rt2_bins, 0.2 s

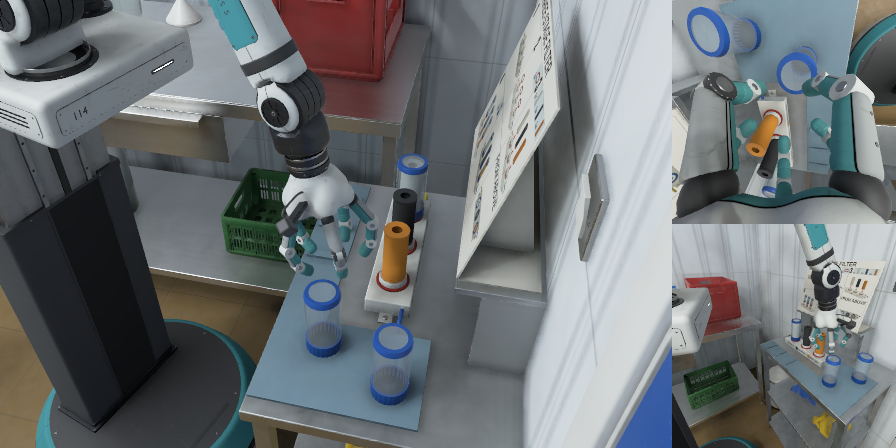R 576 16 180, 23 1 -97, -70 70 -16, 75, tips 0 -46 147, 44 -14 146, 27 37 147, -27 37 146, -44 -14 146. Base. Camera 920 -559 807, -39 66 -65, 86 50 -1

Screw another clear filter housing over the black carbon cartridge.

0 129 110 125 118 144 177 134 128 128 128 128 128 128 128 128 128 128 128 128 128 128 128 128 128 128
